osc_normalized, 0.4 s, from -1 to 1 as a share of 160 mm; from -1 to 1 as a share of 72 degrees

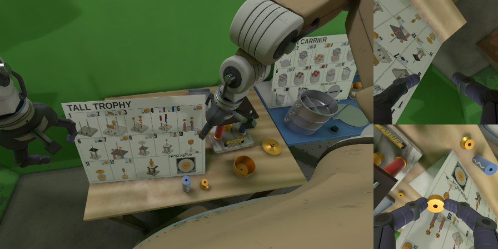R 307 -228 204, 19 10 -98, -44 90 0, 18, tips 0 -18 145, 0 17 145. L 394 139 270, 19 10 -98, -50 87 -1, 45, tips 0 31 146, 0 -30 146. Base. Camera 85 -36 624, 52 -28 -81, -48 -88 0

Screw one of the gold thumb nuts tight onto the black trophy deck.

[0.172, -0.460, 0.109, 0.005, 0.001, -0.251, 0.94, 0.000, 0.000, 0.000, 0.000, 0.000, 0.000, -0.001, -0.003, 0.001, 0.000, 0.000, 0.000, 0.28, 0.000, 0.000, 0.000, 0.000, 0.000, 0.000, 0.000, 0.000, 0.000]
